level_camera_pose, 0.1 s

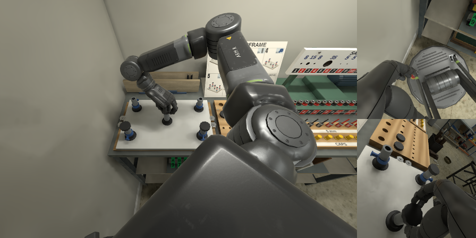R -52 471 392, -1 100 0, 95 1 -32, 41, tips 15 17 124, 24 74 125, 6 73 125, -10 40 66, -21 39 60. L -177 631 -105, 68 71 -17, 56 -66 -51, 96, tips 15 12 123, 21 -106 124, 4 -106 125, -13 -107 122, -28 -104 102. Base. Head -46 54. Camera 1421, 1 81 58, 100 -1 0
R487618348499600500595501468041t500500500i500500500m500500500r500500500l500500500 L456658224568571483556434449096t500500500i500500500m500500500r500500500l500500500 B500500500 E500500

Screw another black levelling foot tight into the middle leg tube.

R487618348499600500576501435024t501517497i499492498m500494497r500500497l500500497 E501499
